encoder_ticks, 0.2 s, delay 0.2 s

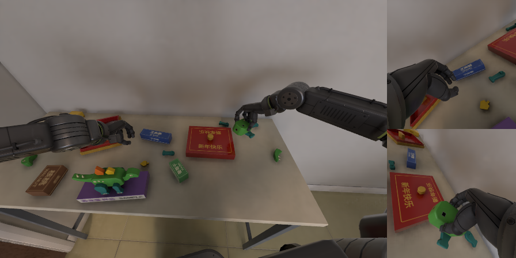R joints 98 78 -100 109 95 -48 9, 507 -304 110, -4 17 -98, 92 38 3, 43, tips 12 8 104, 20 64 105, 5 65 105, -9 29 85, -19 36 84. L joints 114 55 -119 125 54 -46 79, 507 132 120, 9 -20 -97, -97 21 -14, 14, tips 13 -29 102, 19 -56 104, 5 -56 104, -8 -34 54, -18 -33 49. Torso joints 674. Base. Camera 133 -18 498, 70 -15 -70, -21 -98 0
3166,2938,909,3286,3128,1507,2155,43,12,8,104,20,64,105,5,65,105,-9,29,85,-19,36,84,3340,2673,696,3472,2657,1524,2945,14,13,-29,102,19,-56,104,5,-56,104,-8,-34,54,-18,-33,49,674,0,0,2048

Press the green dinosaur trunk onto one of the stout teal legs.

3197,2984,951,3428,2959,1616,2513,29,16,52,90,18,42,99,4,43,97,-8,29,84,-18,36,84,3268,2381,713,3369,2664,1399,3046,29,13,-18,104,20,-60,105,5,-59,105,-8,-34,55,-18,-33,50,674,0,0,2048
